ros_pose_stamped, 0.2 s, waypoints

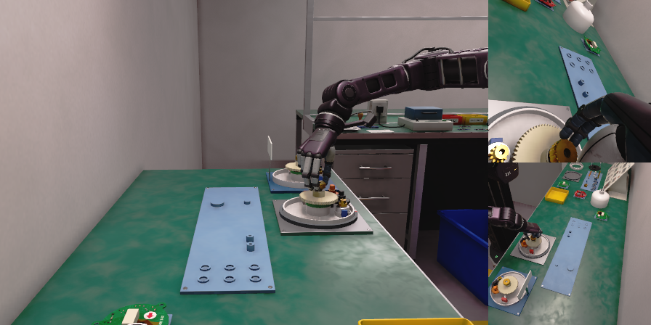R 424 -249 78, -1 -1 -100, 53 84 -1, 31, tips 12 17 104, 20 60 105, 5 61 106, -8 34 55, -18 33 50. Base. Camera 445 591 332, 16 -96 -24, -99 -16 -1
pose: {position: {x: 0.4235, y: -0.2488, z: 0.0781}, orientation: {x: -0.279, y: -0.960, z: 0.004, w: 0.003}}
gripper: {position: 0.0308}
thumb: {thumb_x: 0.0124, thumb_y: 0.0174, thumb_z: 0.1043}
index: {index_x: 0.0199, index_y: 0.0604, index_z: 0.1049}
middle: {middle_x: 0.0054, middle_y: 0.0611, middle_z: 0.1058}
ring: {ring_x: -0.0084, ring_y: 0.0340, ring_z: 0.0554}
little: {little_x: -0.0179, little_y: 0.0327, little_z: 0.0498}
base: {forward: 0.0000, left: 0.0000, turn_left: 0.000}

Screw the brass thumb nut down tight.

pose: {position: {x: 0.4232, y: -0.2480, z: 0.0785}, orientation: {x: -0.050, y: -0.999, z: 0.003, w: 0.003}}
gripper: {position: 0.0217}
thumb: {thumb_x: 0.0124, thumb_y: 0.0224, thumb_z: 0.1043}
index: {index_x: 0.0199, index_y: 0.0564, index_z: 0.1049}
middle: {middle_x: 0.0054, middle_y: 0.0551, middle_z: 0.1048}
ring: {ring_x: -0.0084, ring_y: 0.0340, ring_z: 0.0552}
little: {little_x: -0.0181, little_y: 0.0332, little_z: 0.0494}
base: {forward: 0.0000, left: 0.0001, turn_left: 0.000}
